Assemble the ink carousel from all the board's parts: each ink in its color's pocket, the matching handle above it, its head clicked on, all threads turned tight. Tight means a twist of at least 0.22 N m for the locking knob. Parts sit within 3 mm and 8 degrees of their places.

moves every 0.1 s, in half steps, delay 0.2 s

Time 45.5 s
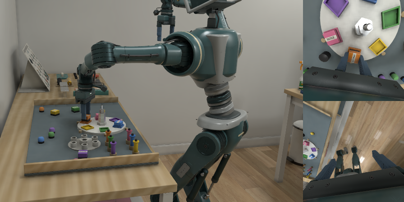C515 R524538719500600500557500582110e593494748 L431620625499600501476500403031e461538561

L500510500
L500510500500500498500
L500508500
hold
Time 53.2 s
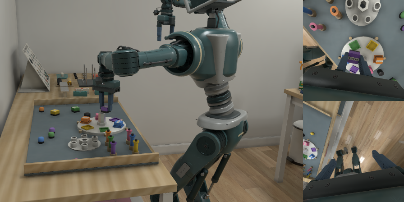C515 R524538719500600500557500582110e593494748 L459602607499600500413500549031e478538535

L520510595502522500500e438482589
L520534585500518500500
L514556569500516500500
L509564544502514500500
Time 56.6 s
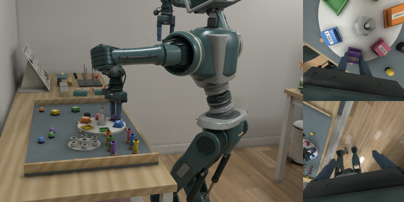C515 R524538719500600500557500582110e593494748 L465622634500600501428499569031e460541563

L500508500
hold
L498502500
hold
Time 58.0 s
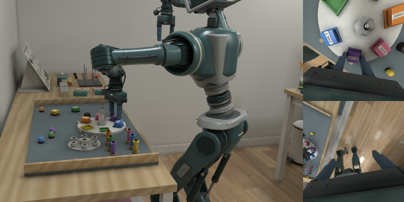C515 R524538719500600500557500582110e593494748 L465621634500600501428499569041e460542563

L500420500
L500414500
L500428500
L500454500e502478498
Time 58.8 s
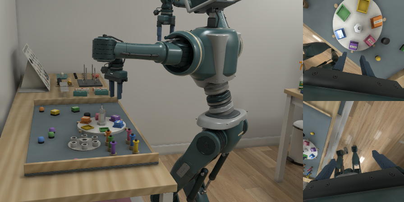C515 R524538719500600500557500582110e593494748 L465597634500600501428499569041e462533559

B502498502
B508494509
B517487518
B525480527
B532475534
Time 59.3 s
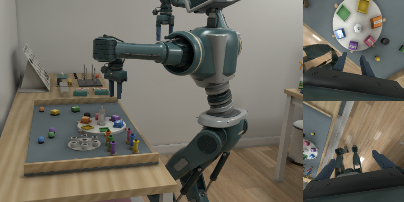C515 R520538722500600500555500584110e588494753 L464597635500600501426499567041e463533561

B537472539
B541470542
B542469544
B540469543
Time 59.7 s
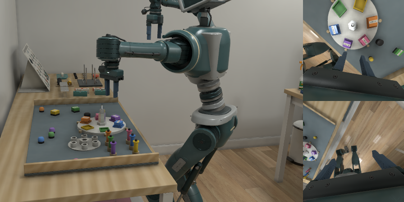C515 R506538732500600500546500589110e574494767 L459597641500600501420499560041e465533565

B537472539
B532476534
B525481527
B517487519
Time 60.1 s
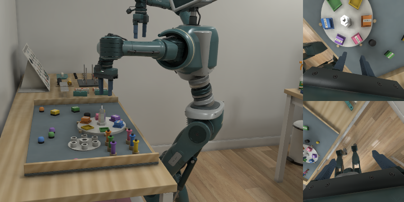C515 R487538744500600500535500594110e549494787 L451597646500600501413499549041e467533572

B509493510
hold
hold
hold
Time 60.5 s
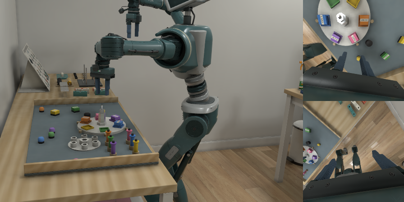C515 R479538747501600500530500595110e536494795 L448598648500600501411499545041e467533575

hold
hold
hold
L498498500
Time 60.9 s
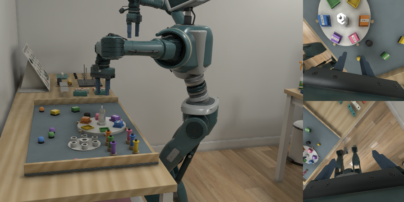C515 R479538747500600500530500595110e536494794 L448598648500600501411499545041e467533575

L487494502
L475490504500500500503
L454494506
L435504509
L416514514
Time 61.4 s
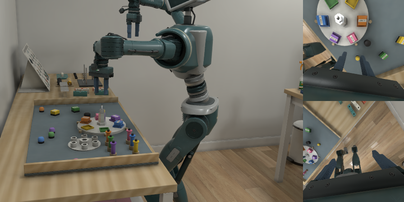C515 R479538747500600500530500595110e536494794 L444596648500600501411499545044e466532577

L404522516500500500503
L398526517
L400528517e468508555
L400532515500500502500e466508565
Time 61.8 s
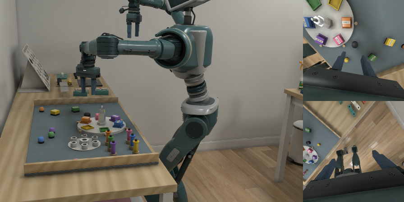C515 R479538747500600500530500595110e536494794 L425600651500600501411500545047e459534587

L398534515
L400536515
L406538516
L427540512
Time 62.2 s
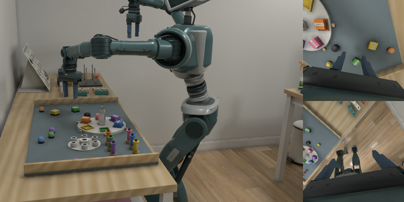C515 R479538747500600500530500595110e536494794 L403606654501600501411500545047e452538602

L448540509
L471534505
L490526500
L498518500
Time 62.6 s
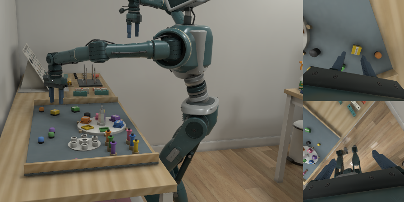C515 R479538747500600500530500595110e536494794 L388615656500600501411500545047e449544615

L500510500
L500504500
hold
hold
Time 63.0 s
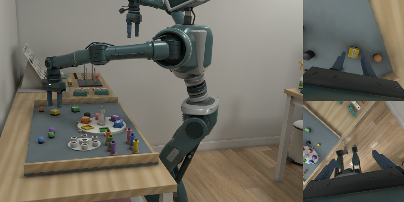C515 R479538747500600500530500595110e536494794 L388618656500600501411500545047e449546616

L500514500
L500526500498502502500
L500530500
L500528500
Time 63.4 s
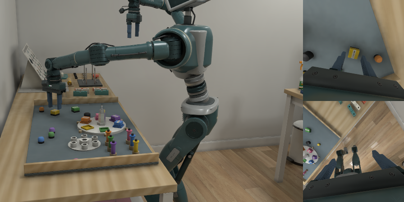C515 R479538747500600500530500595110e536494794 L388620656500600500411500545047e449546616

L500522500
L500514500
hold
hold
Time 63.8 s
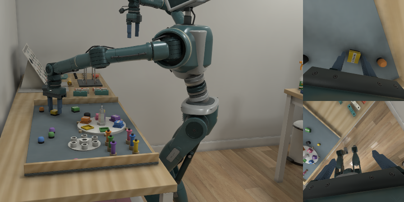C515 R479538747500600500530500595110e536494794 L388626656499600500411499546047e449550618

L498500500500500500475
hold
hold
hold
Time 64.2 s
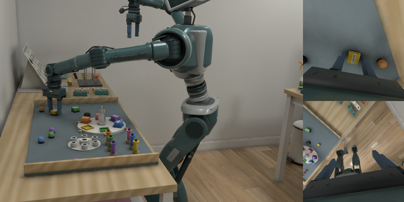C515 R479538747500600500530500595110e536494794 L387626656499600500411499546037e449550618

hold
hold
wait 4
L505488497
L510478490500502500500
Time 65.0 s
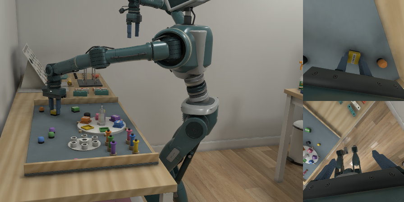C515 R479538747500600500530500595110e536494794 L388626656499600500411499546031e449550618

L523474475500504500500
L537474462500504500500
L550474448500506498500
L560474437500510498500
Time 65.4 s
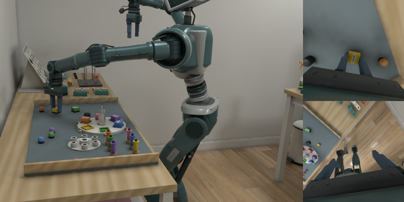C515 R479538747500600500530500595110e536494794 L393621651499600499412499548031e451545607

L567478428500512498500
L570480425500514498500
L572482425500514498500
L572484425500514498500e557484417
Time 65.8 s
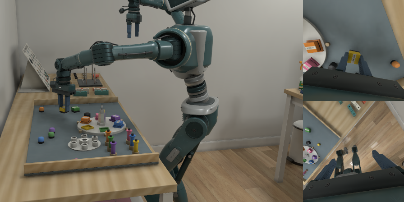C515 R479538747500600500530500595110e536494794 L407616636499600500416499555031e459541586

L572486423500514498500e567486418
L572488423500514498500e572494425
L572494423498512498500
L570502427498510500500
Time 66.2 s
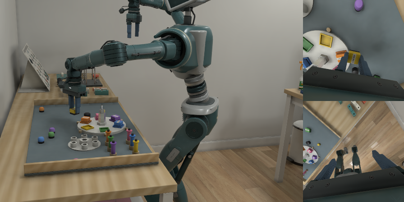C515 R479538747500600500530500595110e536494794 L423613620499600501423499564031e475538568

L559512441500508500500
L542524457500506498500
L523530475
L508528489500502500500
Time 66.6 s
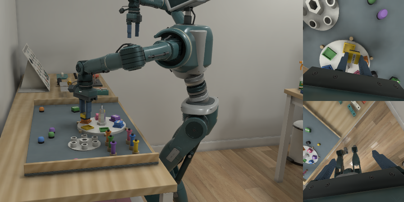C515 R479538747500600500530500595110e536494795 L436615607499600500427499568031e489539558

L502520498
L500512500
hold
hold
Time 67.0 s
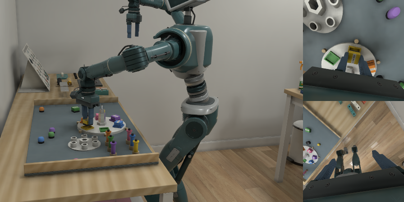C515 R479538747500600500530500595110e536494795 L437620606499600500428499569031e490540557

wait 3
L500502500
L498504498
L498508498
L498508498
L500508500
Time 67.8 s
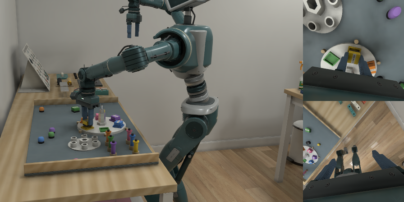C515 R479538747500600500530500595110e536494795 L437621605499600500428499569031e490540558

L500508500
L500508500
L500506500
L500504500
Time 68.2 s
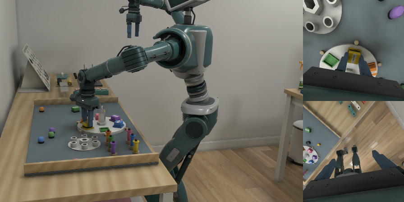C515 R479538747500600500530500595110e536494795 L437623605499600500428499569031e489540558

hold
L500502500
hold
hold
L500500500500500500510
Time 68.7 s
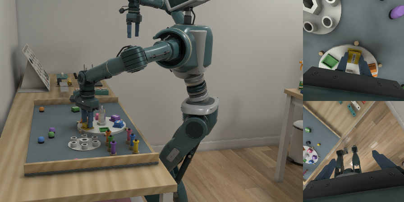C515 R479538747500600500530500595110e536494795 L437623605499600500428499569031e489540558

hold
hold
hold
L500492500
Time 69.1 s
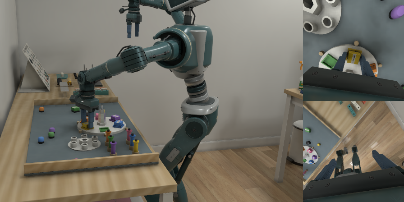C515 R479538747500600500530500595110e536494795 L437623605499600500428499569041e489540558

L500480502
L499462506
L496444510500502500500
L487446528500502500503
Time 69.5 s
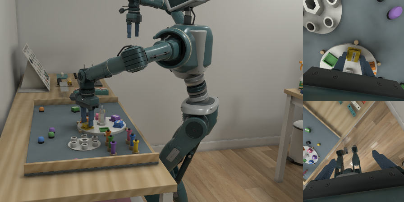C515 R479538747500600500530500595110e536494795 L437619606499600500428499569041e490540558

L477462561498504500500
Re502500500 L468480582498504500500e429490547
L464494591500504500500e423490558
L464500593500504500503e424494564
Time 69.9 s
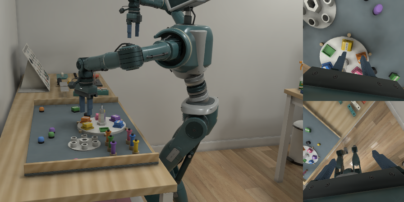C515 R479538747500600500530500595110e536494795 L433610615499600500429500571044e485539560

L464504593500504500500e429498569
L464504593500504500500e434500574
L463502595502504500500e442500575
L463502595502504500500
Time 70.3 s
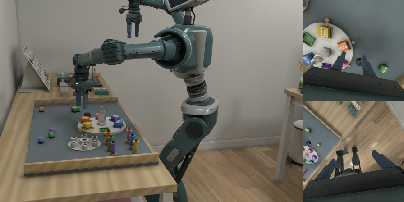C515 R479538747500600500530500595110e536494794 L424610638500600499432500573047e465538578

L464502593500504502500
L464504593500504502500
L464508593
L470516582502504500500
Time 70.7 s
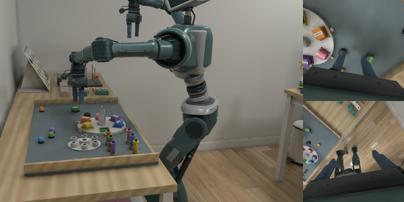C515 R479538747500600500530500595110e536494794 L415611659499600499434500575047e454539597

L477526561
L486528536
L494526513
L498520502
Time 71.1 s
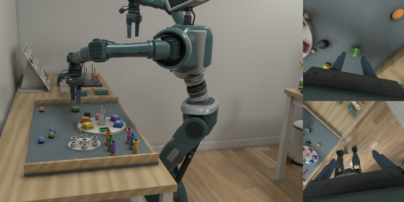C515 R479538747500600500530500595110e536494794 L410616673500600500435500576047e449542611

L500514498
L500506500
hold
hold
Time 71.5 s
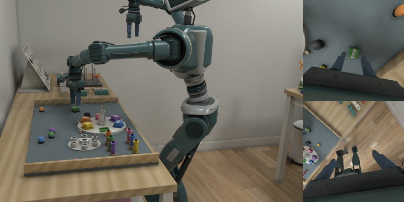C515 R479538747500600500530500595110e536494794 L410619673499600500435499576047e449544612

hold
L500512498
L500524498500502500500
L500528500
L500526500
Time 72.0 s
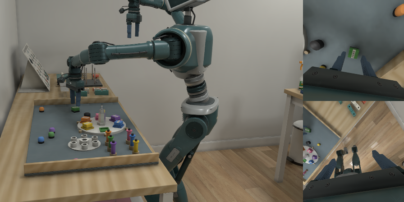C515 R479538747500600500530500595110e536494794 L410621672499600500435499576047e449545612

L500520500
L498512498
L500506498
L500502500
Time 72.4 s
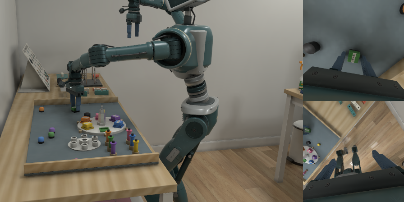C515 R479538747500600500530500595110e536494794 L409626673499600500436499577047e449547613

hold
L500500500500500500475
hold
hold
hold
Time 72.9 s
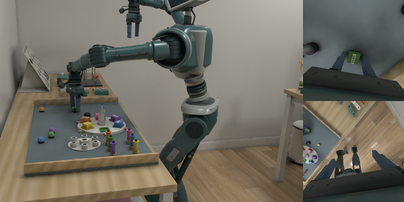C515 R479538747500600500530500595110e536494794 L409626673499600500436499577046e449548613

hold
hold
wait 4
L503488496500498500500
L506476489500496500500
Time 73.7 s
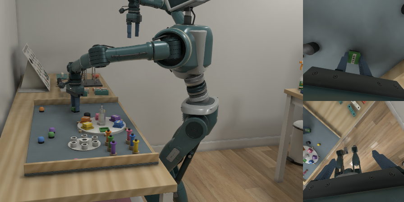C515 R479538747500600500530500595110e536494794 L409626672499600500436499577031e449548613

L515468474500492500500
L525462462498488500500
L536456445498482500500e515466436
L542452432500476500500e524464421
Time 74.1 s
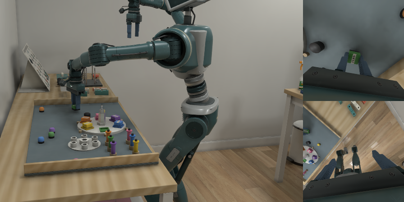C515 R479538747500600500530500595110e536494794 L412621669499600500432499574031e451544606

L548452423500472500500
L551452419500468498500
L551454419500464498500
L550456421500462498500
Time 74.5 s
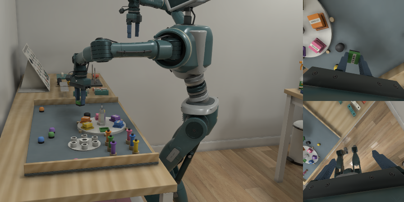C515 R479538747500600500530500595110e536494794 L422610654498600500420499560031e459537587

L548456423498462500500
L548458423498464500500
L548464423500464498500
L548470421500464498500
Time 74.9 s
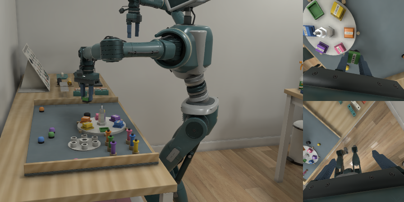C515 R479538747500600500530500595110e536494794 L433601636498600500406499535031e472535570

L549476417500464500500
L553486416500462500500
L553508416498464498500
L551530419498466498500
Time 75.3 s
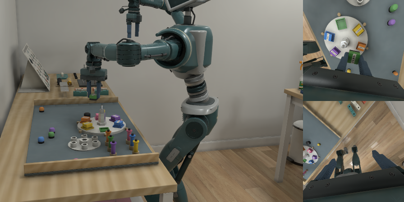C515 R479538747500600500530500595110e536494794 L444594619498600500400498508031e492537556

L542560434500468500500
L529582452500472500500e557512486
L517580472500480500500
L506568487500486500500
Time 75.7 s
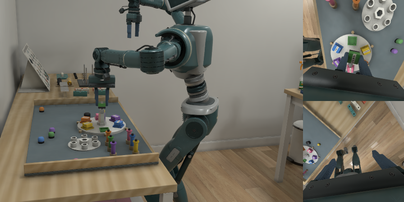C515 R479538747500600500530500595110e536494794 L455604603499600500402499482031e509541551

L503550496500492500500
L500534498500496502500
L500520500
L500512500500500500500
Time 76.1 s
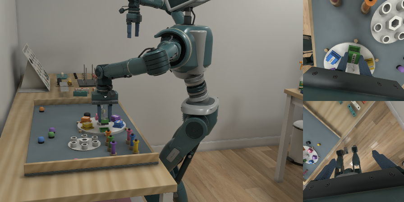C515 R479538747500600500530500595110e536494794 L456617600499600500404499473031e509541551

hold
hold
hold
hold
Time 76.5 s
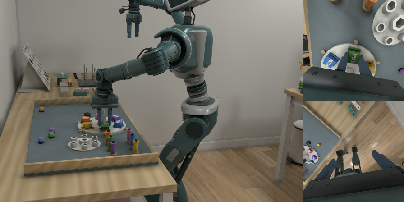C515 R479538747500600500530500595110e536494794 L456620600499600500404499472031e508541551

hold
L500502500
L500506502
L500508502
L500508500
L500508500
L500508500
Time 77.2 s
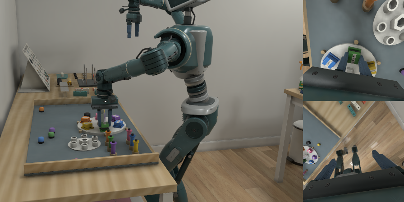C515 R479538747500600500530500595110e536494794 L456621600499600500404499473031e507541551

L500508500
L500512498
L500500500
hold
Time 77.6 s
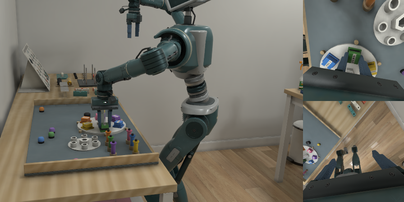C515 R479538747500600500530500595110e536494794 L456622600499600500404499473031e507540551

hold
hold
hold
hold
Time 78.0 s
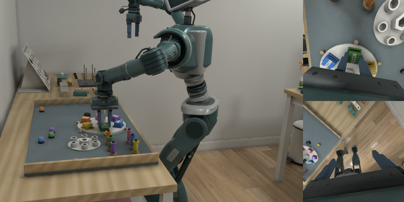C515 R479538747500600500530500595110e536494794 L456622601499600500404499473031e507541551

L500500498
L501502496
L501502496
hold
L500502498
L500504498
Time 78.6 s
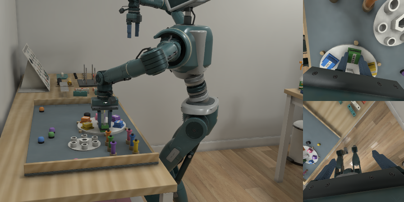C515 R479538747500600500530500595110e536494794 L456622600499600500404499472031e507540551

L500506500
L500508500498500500500
L500508500
hold
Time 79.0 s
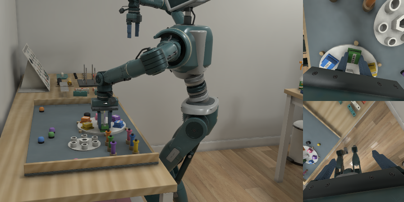C515 R479538747500600500530500595110e536494794 L456623600499600500404499472031e507540551

hold
L500502500500500500510
hold
hold
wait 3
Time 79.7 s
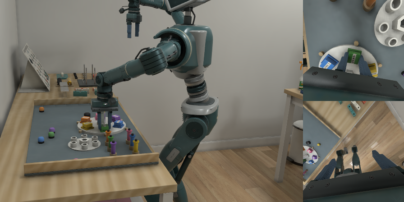C515 R479538747500600500530500595110e536494794 L456623600499600500404499472033e506540551

L500496500
L500484500500496500500
L498470498500492500503
L491462482500488500500
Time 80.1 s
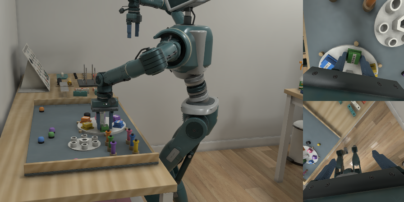C515 R479538747500600500530500595110e536494794 L456622600499600500404499471041e507540551

L482460462500482500504
L469476436500474500500
L458492414500466500500
L456500405500464500500
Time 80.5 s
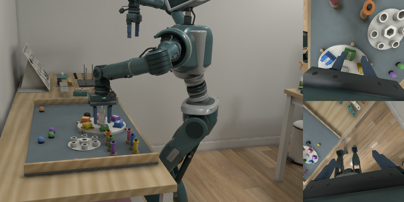C515 R479538747500600500530500595110e536494794 L452615592499600500409499458048e512540550

L454500405500466500500e504506501
L461504418500474500500
L470508438500482500503
L482516464498490500500
